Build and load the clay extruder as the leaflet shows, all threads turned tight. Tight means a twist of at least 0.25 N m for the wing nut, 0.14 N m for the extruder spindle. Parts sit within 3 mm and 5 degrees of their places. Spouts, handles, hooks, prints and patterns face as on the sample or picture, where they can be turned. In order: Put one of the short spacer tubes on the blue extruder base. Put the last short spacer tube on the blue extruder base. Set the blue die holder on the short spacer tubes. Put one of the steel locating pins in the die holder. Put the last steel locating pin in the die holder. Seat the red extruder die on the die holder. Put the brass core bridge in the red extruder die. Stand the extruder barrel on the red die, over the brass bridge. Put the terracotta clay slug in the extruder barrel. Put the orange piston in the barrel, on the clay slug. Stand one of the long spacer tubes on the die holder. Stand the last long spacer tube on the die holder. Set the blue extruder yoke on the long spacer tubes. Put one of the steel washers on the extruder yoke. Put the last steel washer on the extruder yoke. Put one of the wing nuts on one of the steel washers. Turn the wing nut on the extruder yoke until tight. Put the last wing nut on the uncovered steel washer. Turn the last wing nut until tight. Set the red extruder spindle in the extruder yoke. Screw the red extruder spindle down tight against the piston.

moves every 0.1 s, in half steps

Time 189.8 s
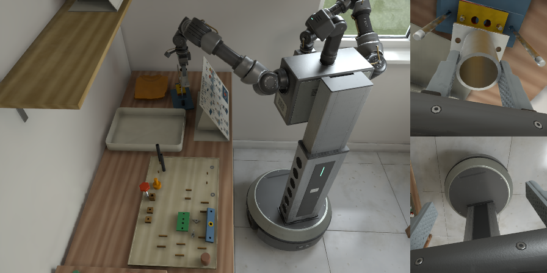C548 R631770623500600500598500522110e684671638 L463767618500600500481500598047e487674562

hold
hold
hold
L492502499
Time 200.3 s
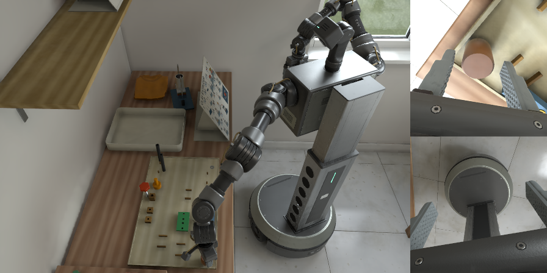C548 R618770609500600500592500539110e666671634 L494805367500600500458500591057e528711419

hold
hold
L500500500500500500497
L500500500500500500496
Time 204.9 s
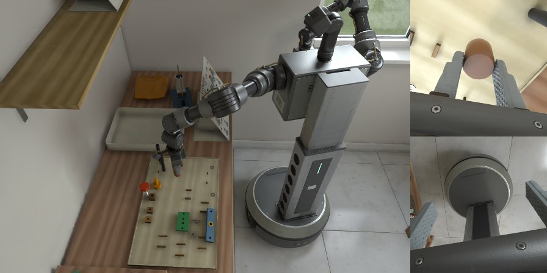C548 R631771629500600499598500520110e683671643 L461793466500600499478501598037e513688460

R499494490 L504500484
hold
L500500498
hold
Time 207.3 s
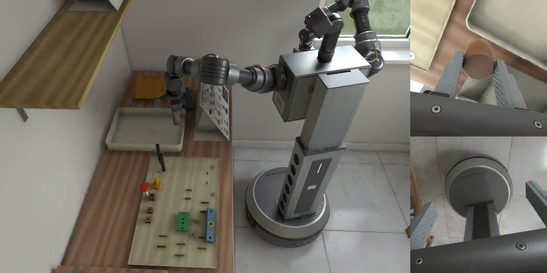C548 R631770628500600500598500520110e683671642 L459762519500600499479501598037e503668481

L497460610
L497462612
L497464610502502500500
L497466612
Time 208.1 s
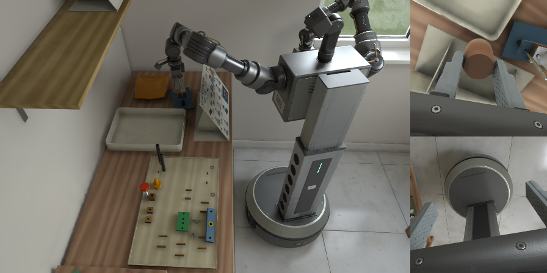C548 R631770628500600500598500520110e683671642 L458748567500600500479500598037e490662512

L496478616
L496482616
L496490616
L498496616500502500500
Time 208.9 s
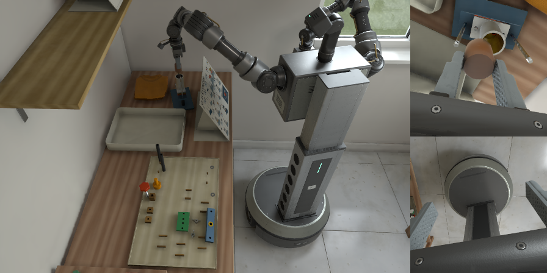C548 R631770628500600500598500520110e683671642 L457751611500600499480501598037e489663556

L495560546
L496544518
L498522504
hold
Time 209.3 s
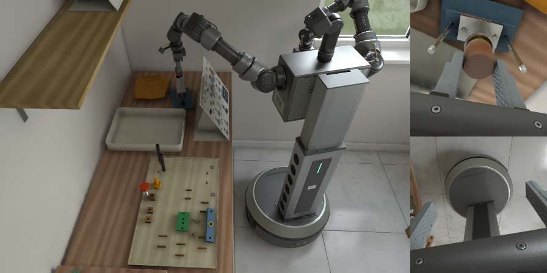C548 R631770628500600500598500520110e683671642 L456759615500600499480501598037e487669562

hold
hold
L500500498
L500504498
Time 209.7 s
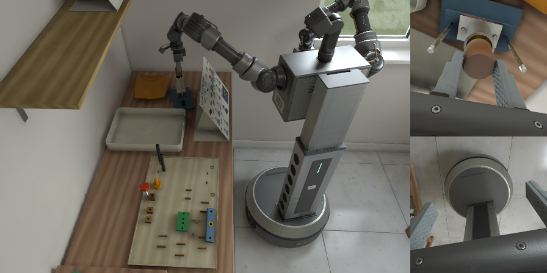C548 R631770628500600500598500520110e683671642 L456759616500600500480500598037e486669562

L502510500
L502514502
L502516502
L502514502
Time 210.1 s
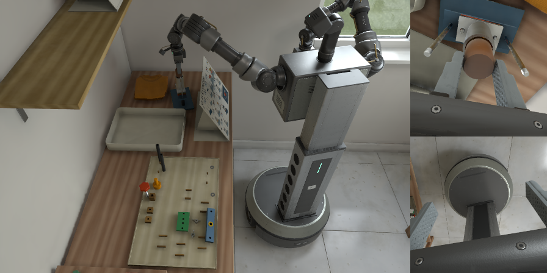C548 R631770628500600500598500520110e683671642 L456762616500600499480501598037e486670562

L502512500
L500508500
hold
L500500500
hold
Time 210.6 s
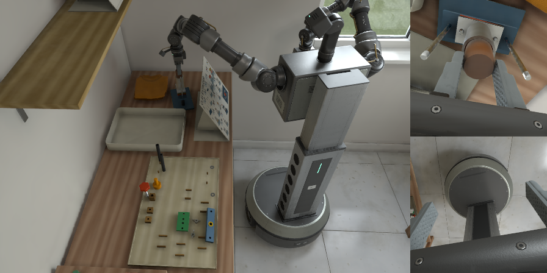C548 R631770628500600500598500520110e683671642 L456764616500600500480500598037e485671563

hold
L502510500
L502520500
L500528500
L500526500
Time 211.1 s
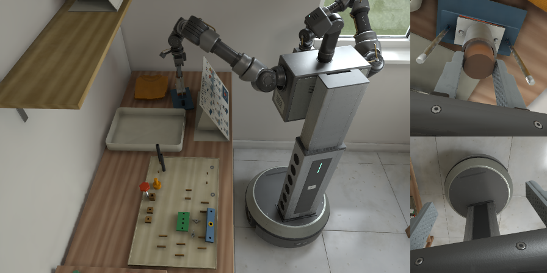C548 R631770628500600500598500520110e683671642 L457767616500600499480500598037e484673563

L500522498
L500514498
L500506500
hold
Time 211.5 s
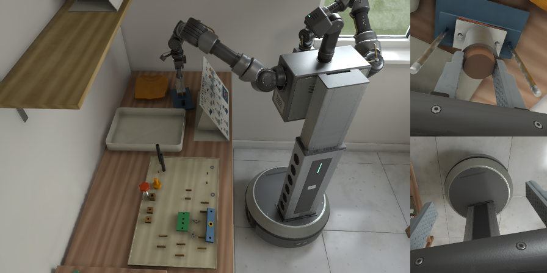C548 R631770628500600500598500520110e683671642 L456771616500600500480500598037e483675563

hold
hold
L502498498500500500509
hold
hold
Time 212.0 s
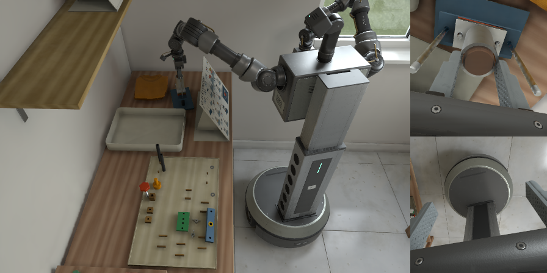C548 R631770628500600500598500520110e683671642 L457771616500600500480500598046e483675563

L500500500
hold
hold
hold
L500484500500500500497
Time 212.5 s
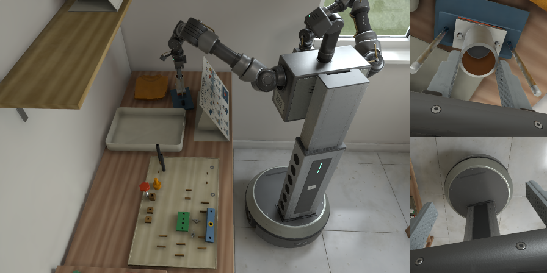C548 R631770628500600500598500520110e683671642 L457771616500600500480500598046e483675563

L500466500500500500496
L500438498
L501420490500500500497
L498416464
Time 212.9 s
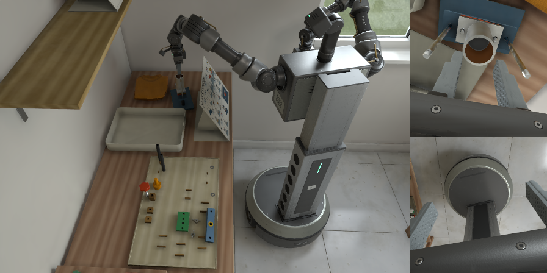C548 R631770628500600500598500520110e683671642 L456761615500600500480500598039e486669561

L493430431500500500497
L488456402
L483476388
L483494384
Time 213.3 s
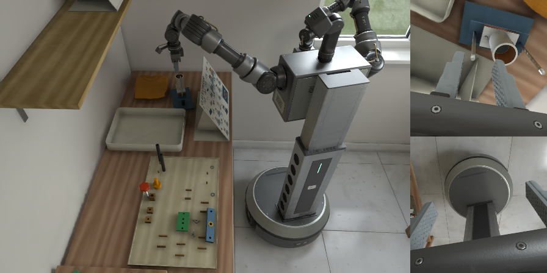C548 R631770628500600500598500520110e684671642 L455750601500600500480500598036e486663545

L486502384498502500500
L487506386
L486510382
L486514382
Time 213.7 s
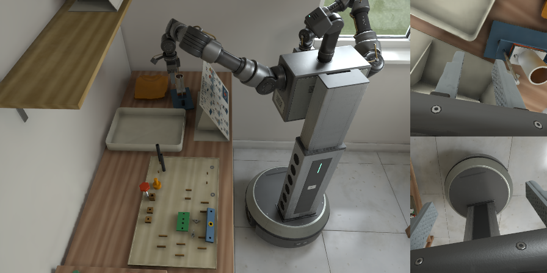C548 R631770628500600500598500520110e684671642 L451751575500600500481500598036e485665524

L485516384e515504413
L483518384
L485518386
L485520388
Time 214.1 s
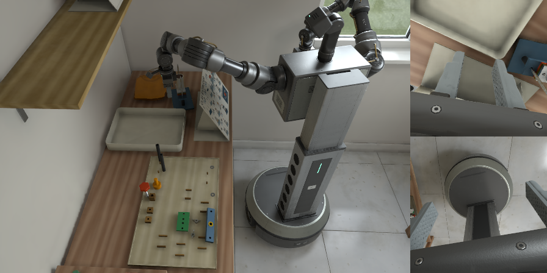C548 R631770628500600500598500520110e683671643 L448755552500600500481500598036e488666507

L485520386500502500500
L485522386
L487524388
L487526390
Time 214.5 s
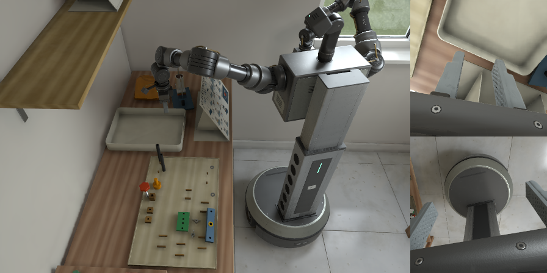C548 R631770628500600500598500520110e683671643 L445759529500600501482499598036e493668494

L485526388
L485528388
L485528388
L485530388
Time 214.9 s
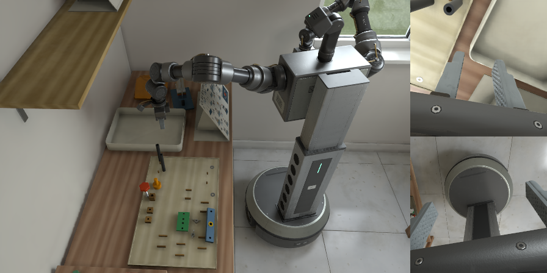C548 R631770628500600500598500520110e683671643 L442765507500600501482500598036e497671486

L485530388
L487534388
L487536390
L487538392498502500500
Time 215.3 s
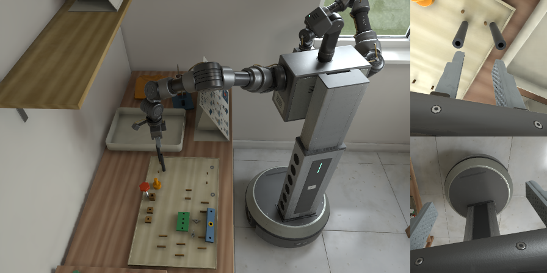C548 R631770628500600500598500520110e683671643 L440772485500600501482499598036e498675480

L485540392
L485544392
L486550398
L490566419
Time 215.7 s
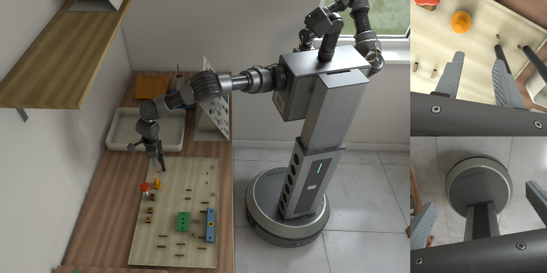C548 R631770628500600500598500520110e683671643 L437781463501600500483500599036e495684478

L493576445
L497570474
L499552492
L500526502
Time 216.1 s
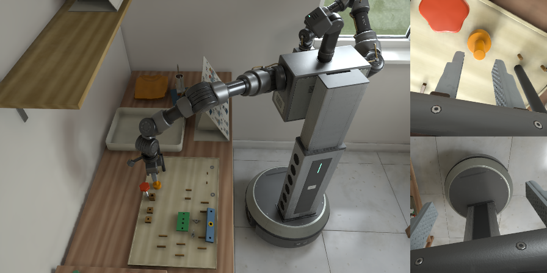C548 R631770628500600500598500520110e683671643 L436794456501600500483500599036e492695476

hold
hold
hold
hold
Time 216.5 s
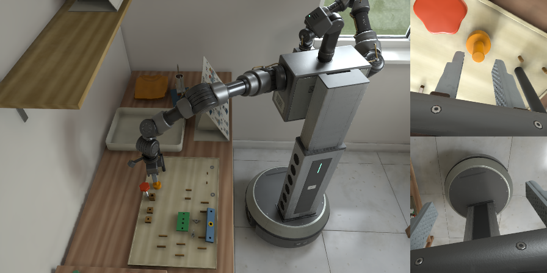C548 R631770628500600500598500520110e683671643 L436795456500600500483500599036e491696476

L500510500
L502520498
L502530500
L500532498
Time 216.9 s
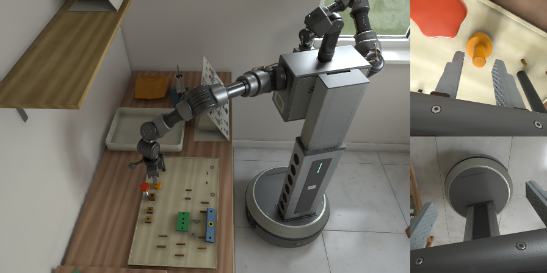C548 R631770628500600500598500520110e683671643 L436800456501600500483500599036e491698475

L500526500
L500518500500502502500
hold
hold
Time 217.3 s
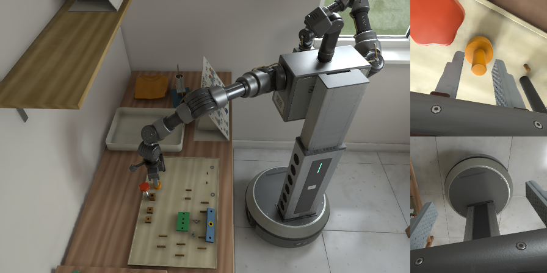C548 R631770628500600500598500520110e683671643 L436803456500600500484500599036e491701475

hold
hold
L500500500
L500500500500500500497
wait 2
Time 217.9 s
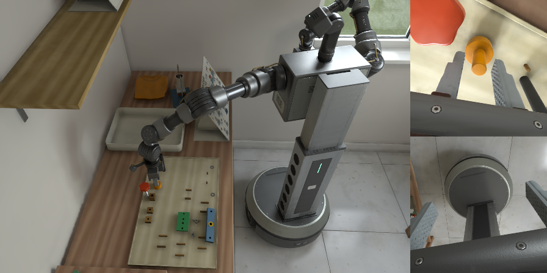C548 R631770628500600500598500520110e683671643 L436803456500600500484500599033e491701475

L500500500500500500497
L500500500500500500497
L500500500500500500497
L502498500500500500497
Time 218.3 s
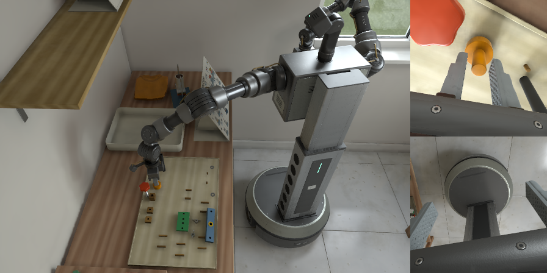C548 R631770628500600500598500520110e683671643 L436803456500600500484500599027e491701475

L502498500500500500497
L500500500500498500497
L500500500500500500497
L500500500500500500497
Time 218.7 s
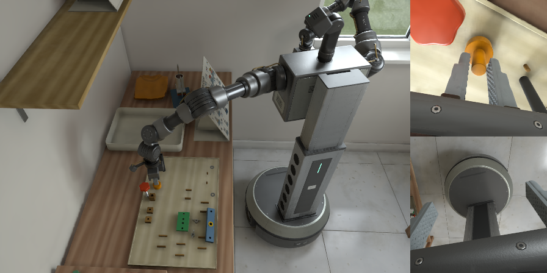C548 R631770628500600500598500520110e683671643 L436803456500600500484500599021e491701475

L500500500500500500497
L500500500500500500497
L502498500500500500497
L502498500500500500497
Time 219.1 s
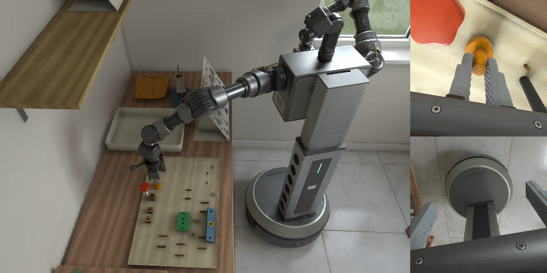C548 R631770628500600500598500520110e683671643 L436803456500600500483500599016e491701475

L500498500500500500497
L500500500
L500500500500500500497
L500500500500500500497
L500498500500500500497
L500498500500500500497
L502500500500500500497
L502500500500500500497
L500500500500500500497
hold
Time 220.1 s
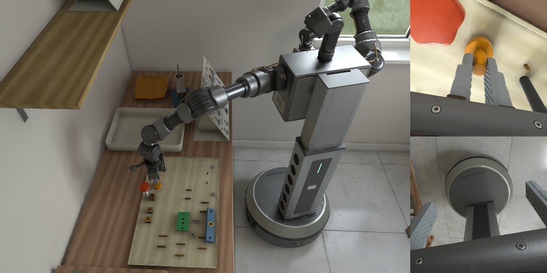C548 R631770628500600500598500520110e683671643 L436803456500600500483500599015e491701475

L500498500500500500497
L500496500500500500497
L500484502500500500497
L495468508500500500497
L483448526500500500497
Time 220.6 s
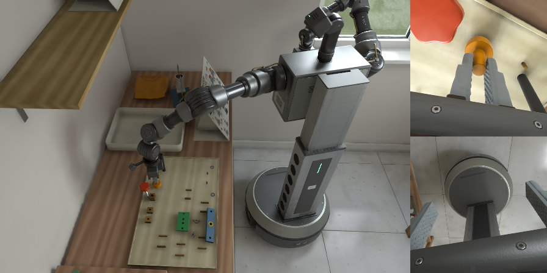C548 R631770628500600500598500520110e683671643 L436800456500600500483500599015e491699476

L467436549500500500497
L457434572500500500497
L453440586500500500497
L452446598500500500497e473480552
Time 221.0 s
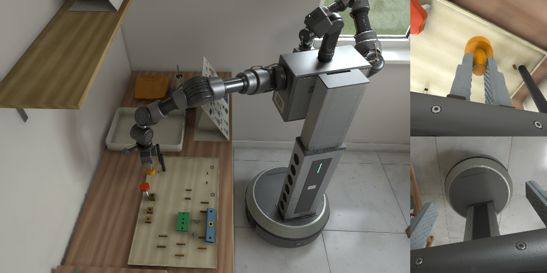C548 R631770628500600500598500520110e683671643 L428787469500600499483501599015e487691484

L456450602502498500497e473484554
L461454605502498500497
L467456605500500500497
L473460612500500500497
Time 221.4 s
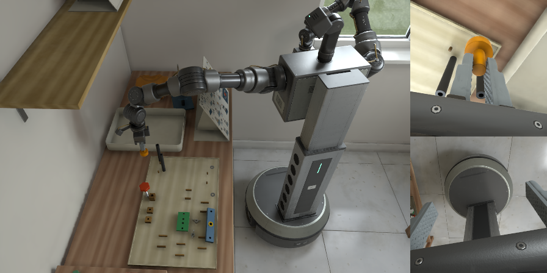C548 R631770628500600500598500520110e683671642 L420778490500600500483500598015e482687495

L476462614
L482464615502500500497
L486464615502500500497
L494466616500500500497
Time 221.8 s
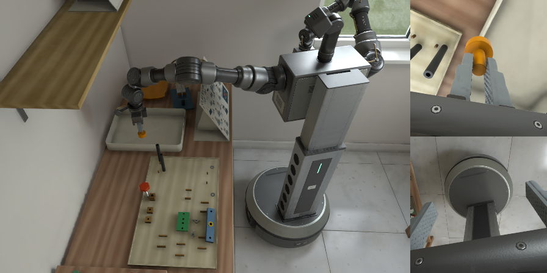C548 R631770628500600500598500520110e683671642 L416771513500600500482500598015e479684507

L500468617500500500497
L506470617502500500497
L510470618502498500497
L516472616502498500497
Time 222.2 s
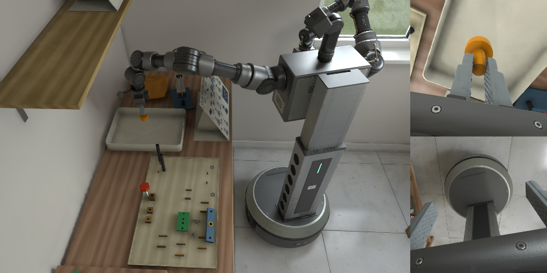C548 R631770628500600500598500520110e683671642 L416765536500600500482500598015e477680519

L522474617500500500497
L529476615500500500497
L535476616
L539478612502500500497
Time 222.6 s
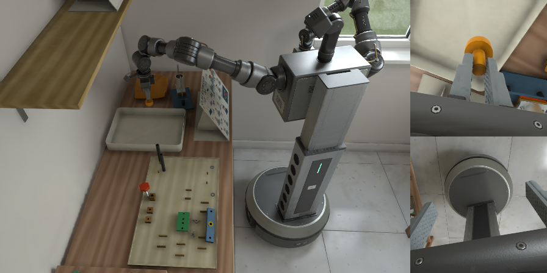C548 R631770628500600500598500520110e683671642 L422760560500600499481501598015e477677531

L543478611502500500497
L550482607
L554482608502500498497
L558486604502500498497
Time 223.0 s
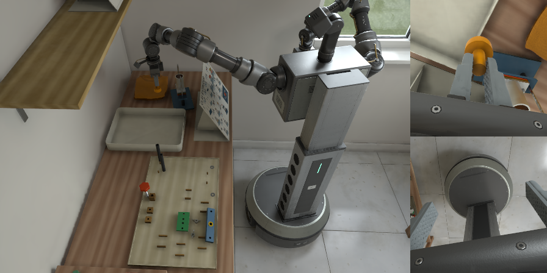C548 R631770628500600500598500520110e683671642 L431756582500600499481501598015e479673542

L562488603502500500497
L566490599500498500497
L573494598500498500497
L575498594500500498497
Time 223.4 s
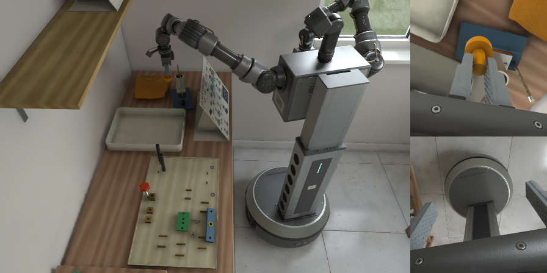C548 R631770628500600500598500520110e683671642 L444754602500600499480501598015e483670553

L572504584502500498497
L556512562
L536516538
L517512516
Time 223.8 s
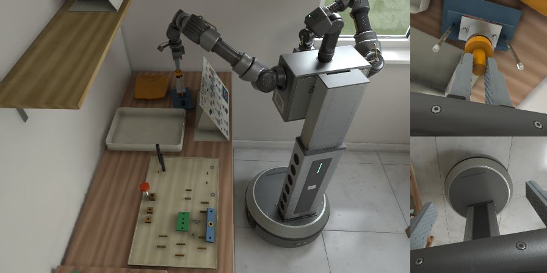C548 R631770628500600500598500520110e683671642 L455756615500600500480500598015e485670561

hold
hold
hold
L500506498
